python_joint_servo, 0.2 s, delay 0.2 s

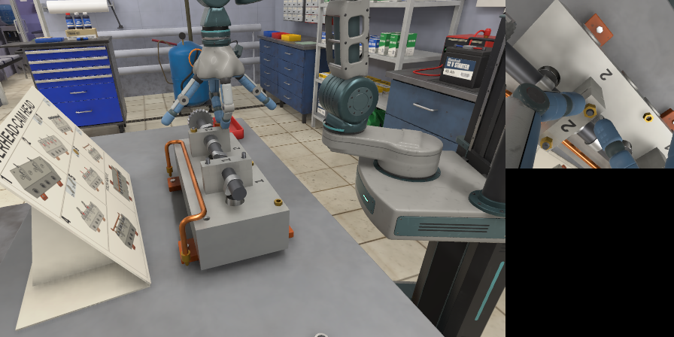R joints 23 -45 0 101 0 79 -94, 514 55 180, 0 0 -100, -43 90 0, 20, tips 0 -20 157, 124 0 138, 0 20 157, -124 0 138. Torso joints 547. Base. Camera 386 738 413, 8 -88 -47, -100 -8 -3
arm.servo_j([0.407, -0.787, 0.005, 1.757, -0.005, 1.380, -1.633])
arm.gripper.move(0.020)
arm.move_thumb(0.000, -0.020, 0.157)
arm.move_index(0.124, 0.000, 0.138)
arm.move_middle(0.000, 0.020, 0.157)
arm.move_ring(-0.124, 0.000, 0.138)
torso.move(0.547)
base.move(0.000, 0.000, 0.000)

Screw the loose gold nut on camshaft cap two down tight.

arm.servo_j([0.496, -0.907, 0.045, 1.721, 0.001, 1.376, -2.548])
arm.gripper.move(0.010)
arm.move_thumb(0.000, -0.016, 0.157)
arm.move_middle(0.000, 0.015, 0.157)
